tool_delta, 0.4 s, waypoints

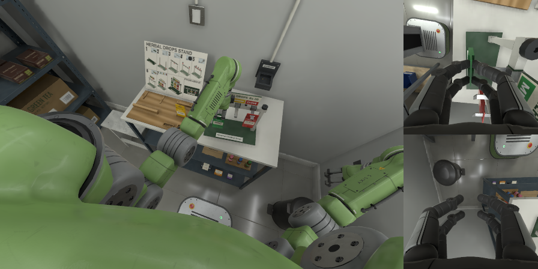R 558 644 129, 0 100 0, -94 0 33, 25, tips 18 -20 147, 18 20 147, -18 21 147, -18 -20 146. L 87 590 439, 0 100 0, 22 0 97, 0, tips 18 7 146, 18 -7 146, -18 -7 146, -18 7 147. Base. Head 19 61. Camera 794, 0 87 49, 100 0 0

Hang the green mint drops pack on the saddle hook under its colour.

R500500500500500500501t500501499i500500500m500500500r500500500 L500516502496501499500t500491496i500512494m500514494r500486493 B500500500
